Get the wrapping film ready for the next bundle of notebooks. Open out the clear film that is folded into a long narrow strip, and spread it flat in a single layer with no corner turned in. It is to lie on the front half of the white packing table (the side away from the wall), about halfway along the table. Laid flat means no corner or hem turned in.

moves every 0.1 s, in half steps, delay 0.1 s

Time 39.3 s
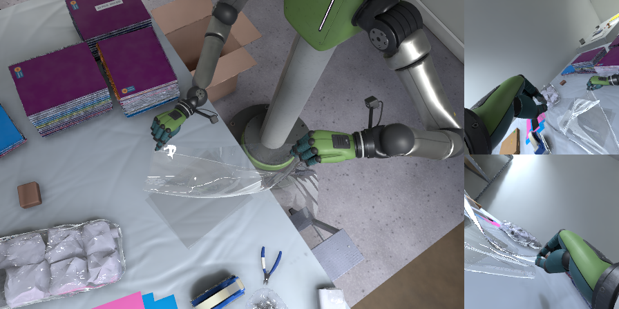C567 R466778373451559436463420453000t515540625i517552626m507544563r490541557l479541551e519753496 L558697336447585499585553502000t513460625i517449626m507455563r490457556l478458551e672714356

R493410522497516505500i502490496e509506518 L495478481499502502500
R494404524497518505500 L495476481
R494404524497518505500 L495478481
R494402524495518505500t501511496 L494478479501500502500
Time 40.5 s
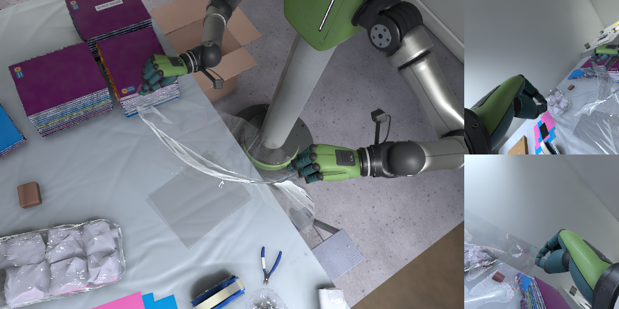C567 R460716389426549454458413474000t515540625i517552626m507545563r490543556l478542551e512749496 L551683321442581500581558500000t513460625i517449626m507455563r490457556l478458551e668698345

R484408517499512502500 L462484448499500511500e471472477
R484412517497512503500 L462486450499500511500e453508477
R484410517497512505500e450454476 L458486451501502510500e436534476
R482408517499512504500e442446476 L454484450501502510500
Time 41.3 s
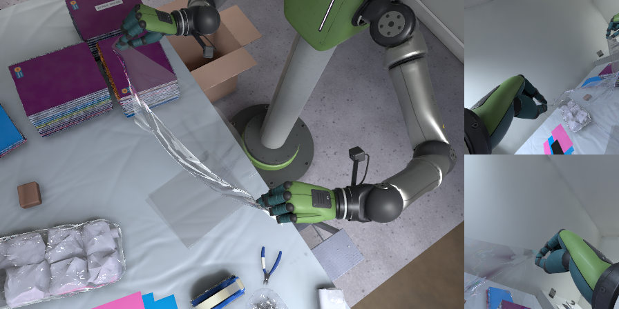C567 R452679395417544466459410483000t515540625i517552626m507545563r490543556l478542551e497734483 L533676298431572500572569499000t513460625i517449626m507455563r490457556l478458551e644699335

R449496478 L427500449499496511500
R448500474500502500500 L426502447498494509500
R446504475 L425502449498494509500
R448502474500502500500 L427502449499494511500
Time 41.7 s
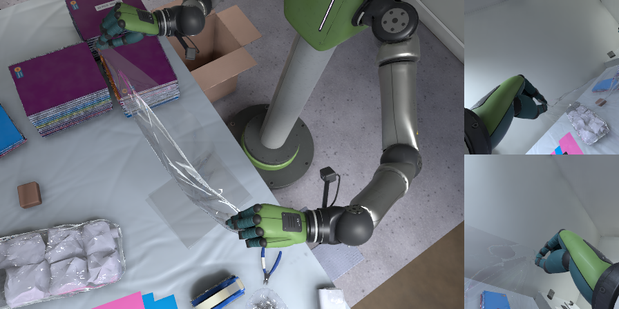C567 R441676391416545469458411484000t515540625i517552626m507545563r490543556l478542551e494729480 L517676287426567498567574501000t513460625i517449626m507455563r490457556l478458551e623702333

R448502474500502500500 L426502447499494511500
R447504472 L428504447499492511500
R445510473499502498500 L431510450499490511500
R448516474 L438516454499490511500
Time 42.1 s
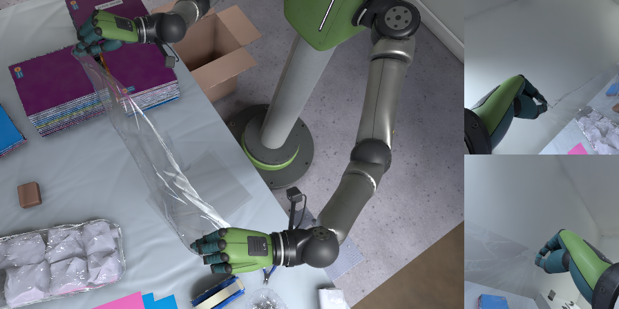C567 R429677385416545470458411484000t515540625i517552626m507545563r490543556l478542551e492724476 L500676275421561496561579503000t513460625i517449626m507455563r490457556l478458551e602698335

R455522477 L449522462497488511500
R459526480 L459526469496488509500
R469522483 L472524479498490507500
R480514489 L482514486499492504500
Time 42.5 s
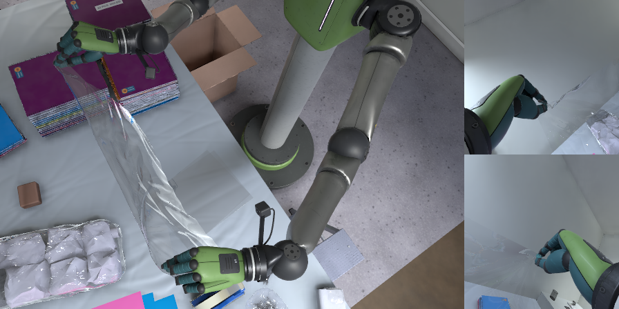C567 R418681380416546471457411485000t515540625i517552626m507545563r490543556l478542551e491721472 L488681267417555489554584507000t513460625i517449626m507455563r490457556l478458551e587691338

R493506496
L499500496
L501500498
hold
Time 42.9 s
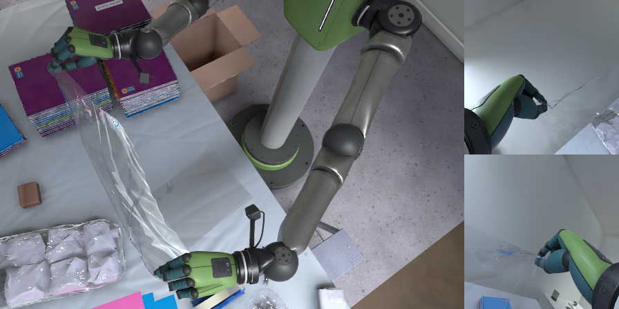C567 R416683378416546470457411485000t515540625i517552626m507545563r490543556l478542551e491720471 L486683265416553486553585508000t513460625i517449626m507455563r490457556l478458551e584689339

hold
hold
hold
hold
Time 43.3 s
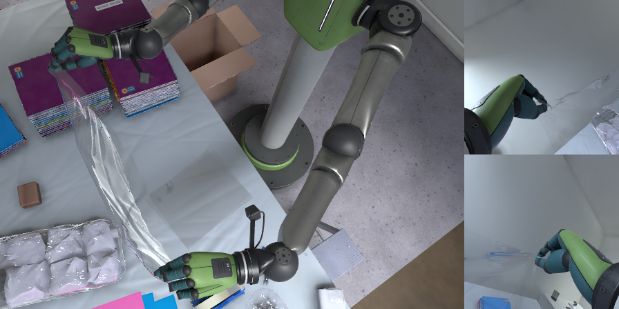C567 R416683378416546470457411485000t515540625i517552626m507545563r490543556l478542551e491720471 L486683265416553486553585508000t513460625i517449626m507455563r490457556l478458551e584689339

hold
hold
hold
hold
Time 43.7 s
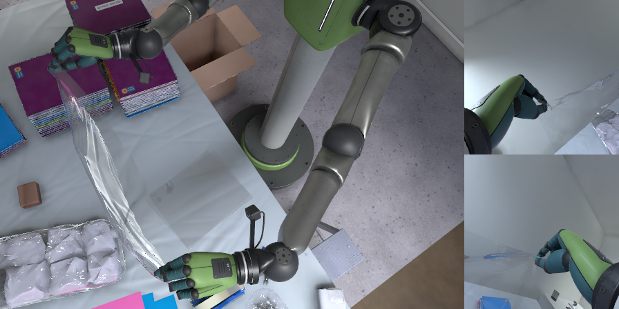C567 R416683378416546470457411485000t515540625i517552626m507545563r490543556l478542551e491720471 L486683265417553486553585508000t513460625i517449626m507455563r490457556l478458551e584689339

hold
hold
hold
hold
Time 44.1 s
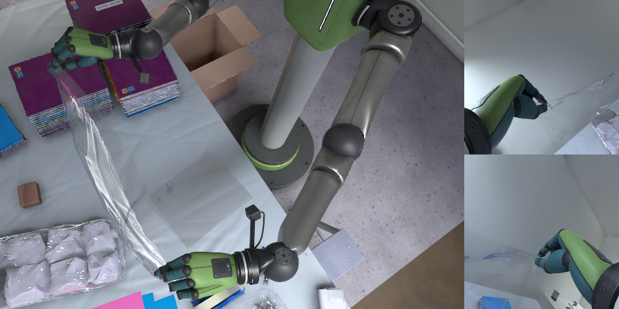C567 R416683379416546470457411485000t515540625i517552626m507545563r490543556l478542551e491720471 L486683265417553486553585508000t513460625i517449626m507455563r490457556l478458551e584690339

hold
hold
hold
hold
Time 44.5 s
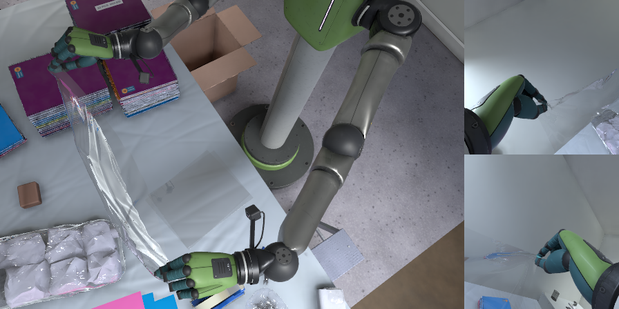C567 R416683379416546470457411485000t515540625i517552626m507545563r490543556l478542551e491720471 L486683265417553486553585508000t513460625i517449626m507455563r490457556l478458551e584689339

hold
hold
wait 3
R506504507 L507506504
R517508516 L516514512502502499500
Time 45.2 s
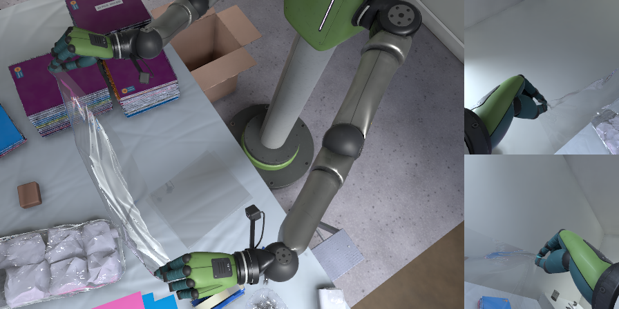C567 R416683378416546470457411485000t515540625i517552626m507545563r490543556l478542551e491720471 L486683265417553486553585508000t513460625i517449626m507455563r490457556l478458551e584689339

R531516531501500498500 L531524525501504498500e554560492
R542522543501500496500 L543532536501506496500e575570493
R551528551501500496500 L553542546503508495500e582572497
R555532554503500495500 L556546547503508495500e581564501
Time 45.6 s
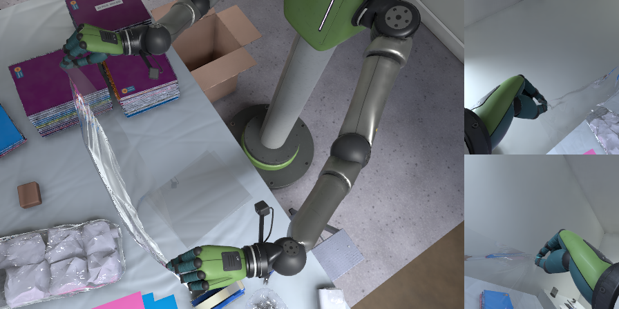C567 R422687385417547470456412484000t515540625i517552626m507545563r490543556l478542551e492726477 L492687270417555488555583507000t513460625i517449626m507455563r490457556l478458551e595701338

R557540551503498495500 L557550543501508496500e576556507
R557548545503498495500 L556552539501510498500e569546509
R553554538503498495500 L552556534501510498500
R552558532501496496500 L551560528501510498500
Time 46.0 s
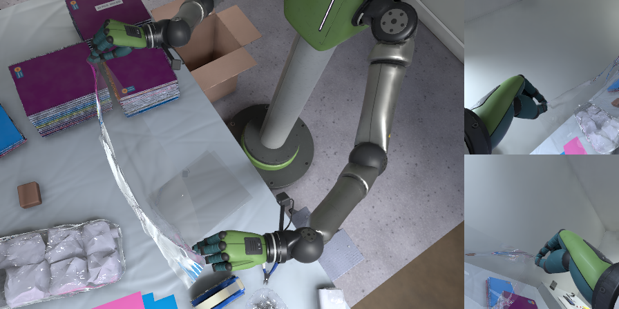C567 R434695396419550470453414482000t515540625i517552626m507545563r490543556l478542551e497736489 L504698280419558493558582505000t513460625i517449626m507455563r490457556l478458551e612714339

R552560532500496494500 L553562528501512498500
R549560530503496495500 L551558528501512498500
R549560530503496495500 L550560526501510496500
R551560530503496495500 L549560529501510496500
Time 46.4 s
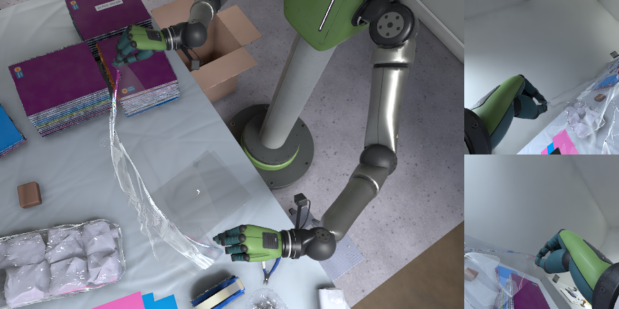C567 R446708403422554468450416480000t515540625i517552626m507545563r490543556l478542551e503744499 L516710286420559499559580501000t513460625i517449626m507455563r490457556l478458551e623722343

R551560530503496495500 L551560528501510498500
R549558530501496496500 L550558526501510498500
R546554527501496496500 L546554525499510496500
R542548524503496497500 L541548522499510496500e533512516
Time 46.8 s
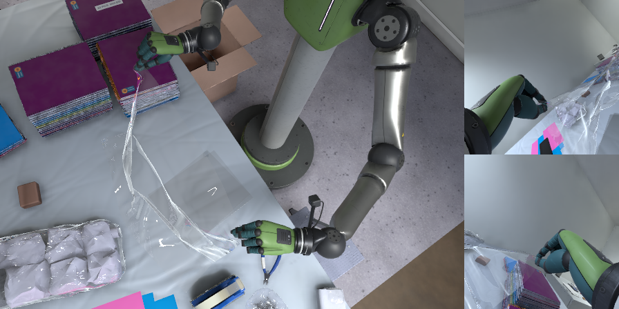C567 R457721409425557466448418477000t515540625i517552626m507545563r490543556l478542551e511750510 L527723292421561505561579497000t513460625i517449626m507455563r490457556l478458551e632728348

R529536517501496498500 L529536517e525506510
R518524512 L517524510502504499500
R508510506 L507512504
R502504501502500499500
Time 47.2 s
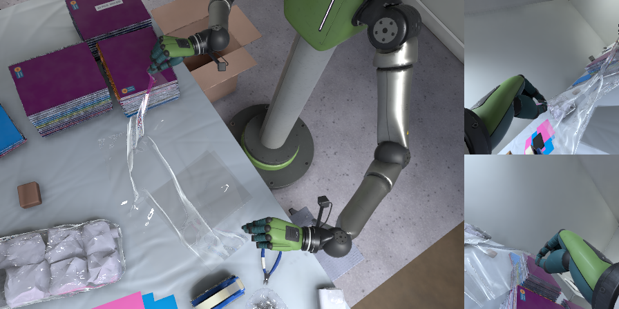C567 R464729413427558465447419475000t515540625i517552626m507545563r490543556l478542551e516752518 L534731296422563508562578493000t513460625i517449626m507455563r490457556l478458551e638730351

hold
hold
hold
hold
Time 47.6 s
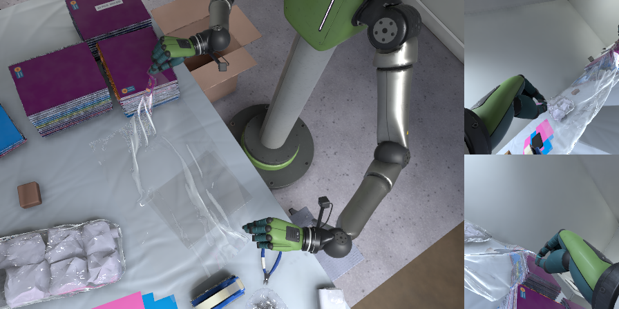C567 R464730414427559465447419475000t515540625i517552626m507545563r490543556l478542551e516752518 L534732296422563509562578493000t513460625i517449626m507455563r490457556l478458551e638730351

hold
hold
hold
hold
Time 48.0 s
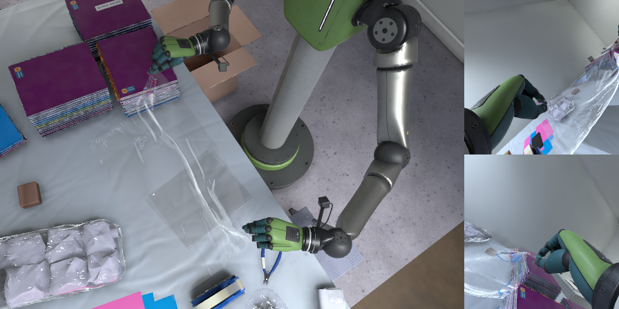C567 R464730414427559465447419475000t515540625i517552626m507545563r490543556l478542551e516752518 L534732296423563509562578494000t513460625i517449626m507455563r490457556l478458551e638730351

hold
hold
hold
hold
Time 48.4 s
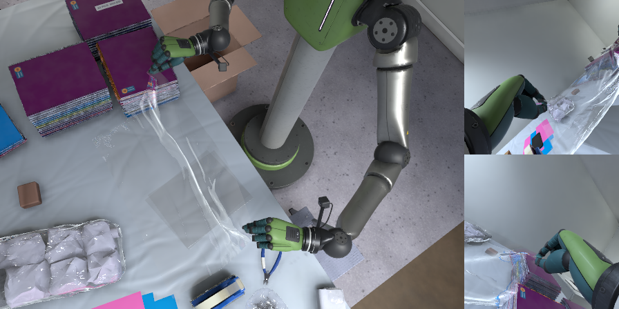C567 R464730414427559465447419475000t515540625i517552626m507545563r490543556l478542551e516752518 L534732296423563509562578493000t513460625i517449626m507455563r490457556l478458551e638730351

hold
hold
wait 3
R507506504 L507506504
R517512508499498498500 L515514509499502498500
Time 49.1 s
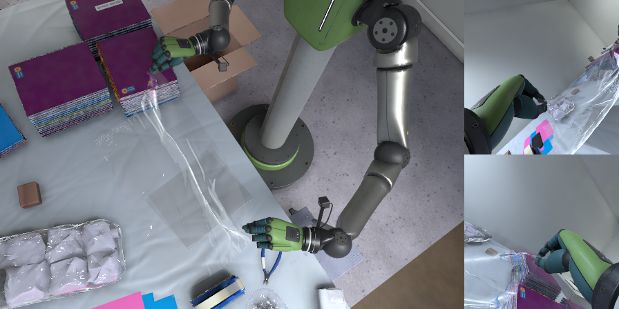C567 R464730414427559465447419475000t515540625i517552626m507545563r490543556l478542551e516752518 L534732296423563509562578493000t513460625i517449626m507455563r490457556l478458551e638730351

R529524515 L527524516499504498500
R539534521501498498500 L538532519500504500500
R549542529501496498500 L548540525499506498500
R551544530501496498500 L548542527499506498500
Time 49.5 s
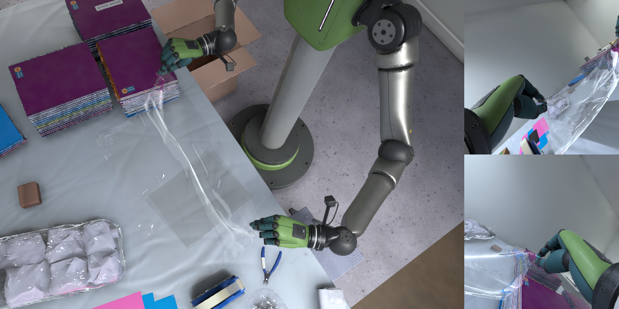C567 R471736417428560464446420473000t515540625i517552626m507545563r490543556l478542551e520753523 L541738300423563510563577492000t512460625i517449626m507455563r490457556l478458551e642732354

R551546528501496498500 L548544527499506498500
R548548527501496498500 L548548527499506498500
R544552526501496498500 L543550524500506500500e526508522
R537554523501496498500 L537552521500508500500
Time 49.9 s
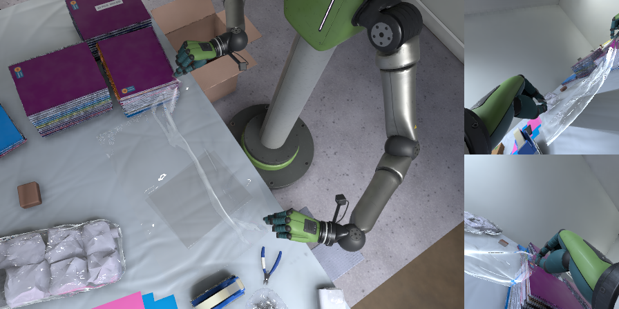C567 R482746424431561462446421471000t515541625i517552626m507545563r490543556l478542551e528754533 L552748306425565513563576488000t512460625i517449626m507455563r490457556l478458551e650735360

R532558520503496497500 L533556516502508499500
R529556517503494497500 L529556515502506499500
R527558516501496498500 L526556514500506500500
R524556514501496498500 L524554512500506500500
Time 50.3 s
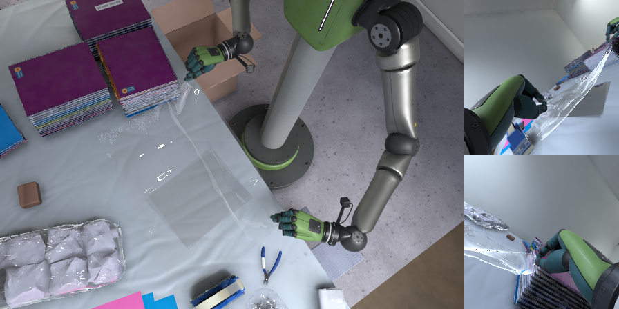C567 R490758428433563461446423468000t515541625i517552626m507545563r490543556l478542551e533753541 L559760310425564517563577486000t512460625i517449626m507455563r490457556l478458551e652738364

R520556511501496498500 L519552509499506498500
R512552507499496498500 L512550507499504498500
R507552504 L507550504500504500500
R503550503500498500500 L504548501
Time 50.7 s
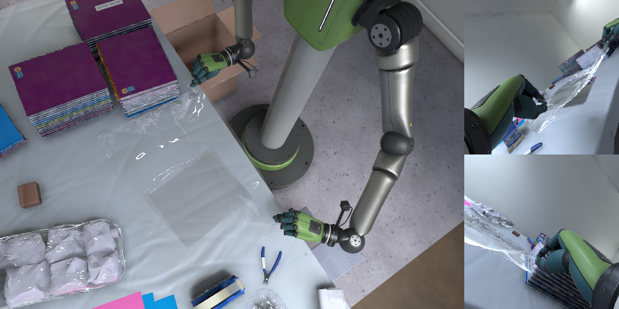C567 R493771430435564459445424466000t515541625i517552626m507545563r490543556l478542551e536752544 L562771312426564519562576483000t512460625i517449626m507455563r490457556l478458551e650740366

R503550503 L502546501499502498500e480502493
R505550503500498500500 L503548503499504498500e479500491
R504546501 L504544499
R502538501502498499500 L502538499
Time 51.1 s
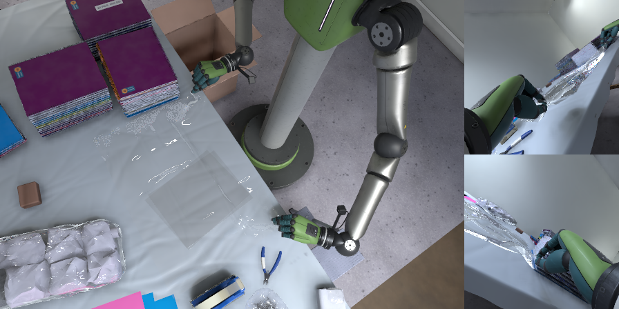C567 R494782430436564458446423465000t515541625i517552626m507545563r490543556l478542551e537752544 L563782312427565521562576482000t512460625i517449626m507455563r490457556l478458551e645741364

R502528501e493500498 L502526499
R501518502500498500500 L502518501499502498500
R498510501
R500502500 L500502500
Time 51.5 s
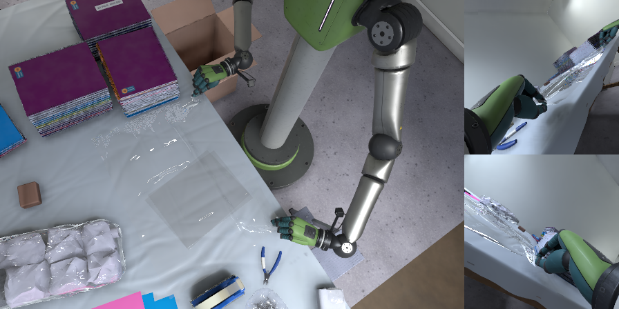C567 R495787431436564458446423464000t515541625i517552626m507545563r490543556l478542551e536752543 L564787312427565521562576481000t512460625i517449626m507455563r490457556l478458551e641742364

hold
hold
Rt501510497 L500500500501500502500t503489497
Rt500505498i500495498m500500502r500499502l500499501 Lt503495498i500504498m500501502r500501502l500501501
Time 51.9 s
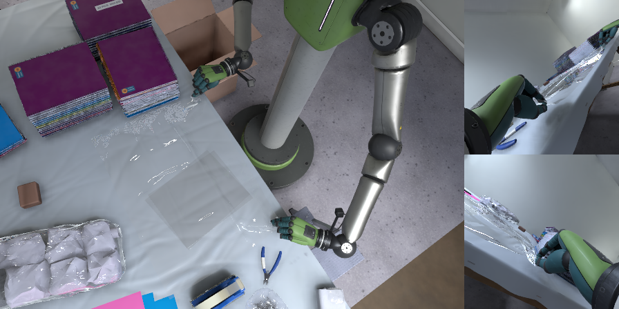C567 R495787430436564458446423464000t515541625i517552626m507545563r490543556l478542551e536752543 L564787312427565522562576481000t512460625i517449626m507455563r490457556l478458551e641742363

Rt500495500i499505500m500499507r500499503l501498505 Lt503504499i499493500m500501506r500501504l500501503
Rt500489500i498512500r500498508l501498507 Lt503511500i498486501m500503509r500504507l501503506
Rt500487500i498513500m500500506r500499505l500499506 Lt503512500i498484500m500501508r500502508l501502507
Rt500491500 Li499490500m500500502
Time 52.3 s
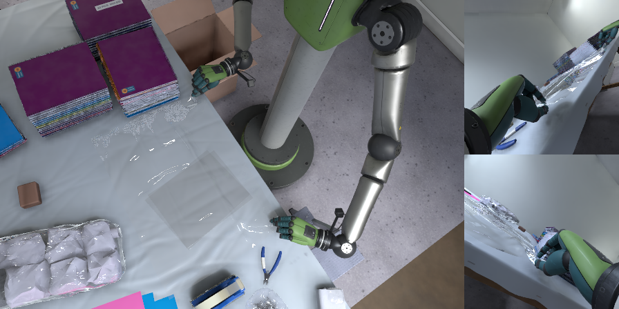C567 R495787430436564458446424464002t515534625i516559626m507544569r490541561l479539556e536752543 L564787312427564522562576481002t515466624i516440626m507457570r490460561l479461555e640742363

Ri499504500m499500502r500500502l500500502 Lt500504500i500497499m500500502
Ri500501500m499500502 Lt500501500m499499502l500500501
Rr500500502
R503500503m500500502r500500502 L506500498
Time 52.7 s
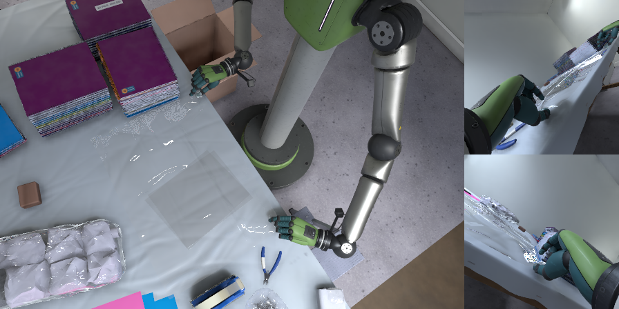C567 R495787430436564458446424464012t515528624i515565626m506544572r490541564l478539559e536752543 L564787312427564522562576481011t515472624i515434625m506457573r490460566l479461559e640742363

R508500506l500500501 L512500497
R516500512 L521500494
R519500518 L529502490
R522500521 L534502489
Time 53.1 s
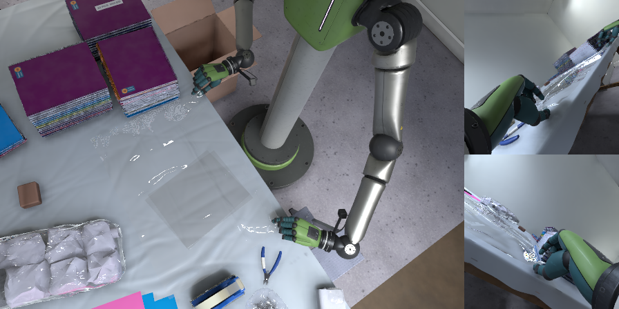C567 R497787432436564458446423464012t515528624i515566626m506544574r490541566l478539560e537752545 L567787311427564522562576481012t515472624i516434625m506456574r490460566l478461559e641741363

R525500523 L539500490
R523494523t500501500 L542494493
R521488524501498498500 L542488495
R517476526501494498500 L547476498
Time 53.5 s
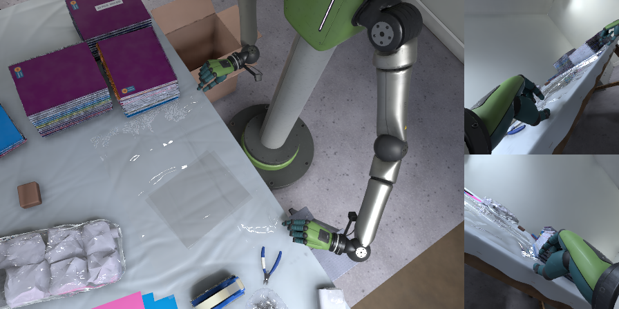C567 R502786437437565458446424464012t515528624i515566626m506544574r490541566l478539560e539750549 L575786309427564521562576481011t515472624i516434625m506456574r490460566l478461559e644740362

R512462530503492495500 L549464499
R506448530505492495500 L546452502
R503436526505492495500e470460543 L538442502502500499500e561478513
R496422526505490495500 L530430503e561474511
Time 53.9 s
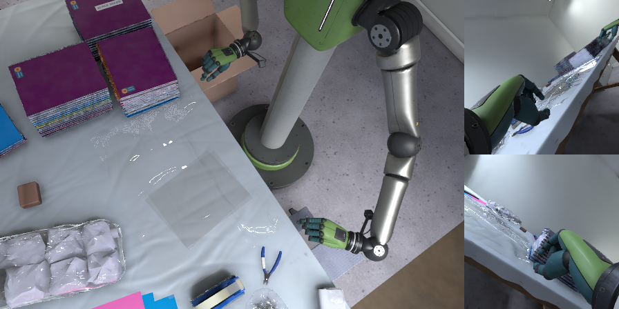C567 R504777444441568456446427459011t515529624i515566626m506544574r490541566l478539560e537744558 L585778309427565521562576481011t515472624i516434625m506456574r490460566l478461559e654738364

R492414525504488493500 L523424502e554474511
R490414523506488492500 L521424501e546474509
R491420519507490494500 L518430499e539476506
R493440514503494497500 L512448499500498500500e526482504
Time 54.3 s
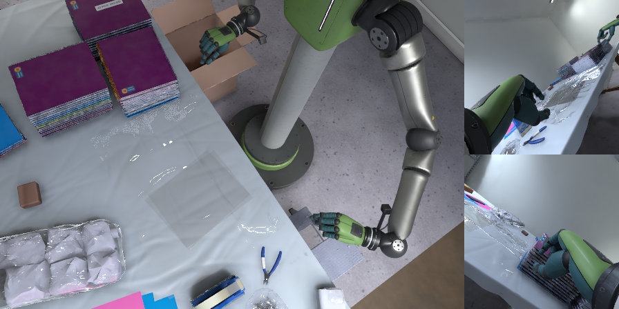C567 R503759449449573454446432451011t515529624i515566626m506544574r490541566l478539560e528732567 L590761310427565522562576481011t515472624i516434625m506456574r490460566l478461559e666732366

R496460509501496498500 L506466500e518488504
R499484504 L504484499501500502500
R498496501 L502496499
hold
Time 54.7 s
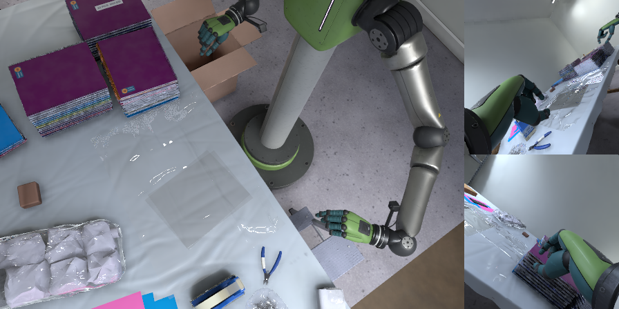C567 R503752451452575454446433449011t515529624i515566626m506544574r490541566l478539560e522726570 L592755309427565521562576481011t515472624i516434625m506456574r490460566l478461559e670729367

R500500500
hold
hold
hold
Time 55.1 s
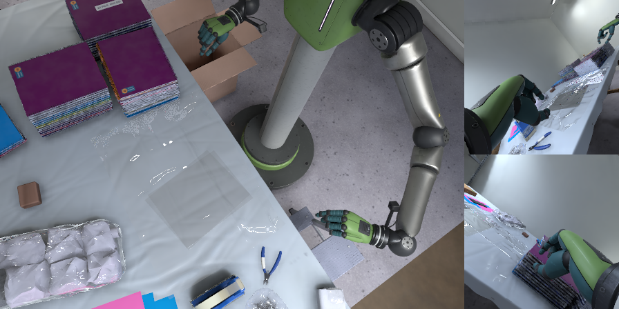C567 R503752451452574454446433449011t515529624i515566626m506544574r490541566l478539560e522726570 L592755310427565522562576481011t515472624i516434625m506456574r490460566l478461559e670729367

hold
hold
hold
hold
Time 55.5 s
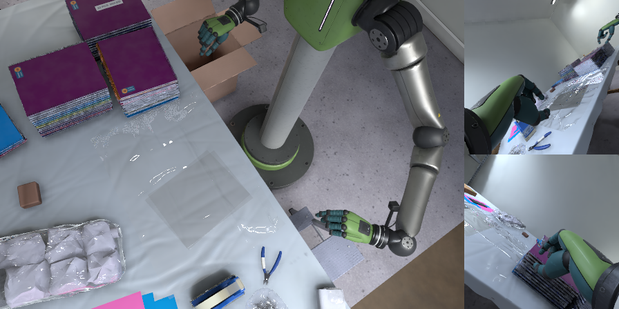C567 R503752451451574454446433449011t515529624i515566626m506544574r490541566l478539560e522726570 L592755310427565522562576481011t515472624i516434625m506456574r490460566l478461559e670729367

done
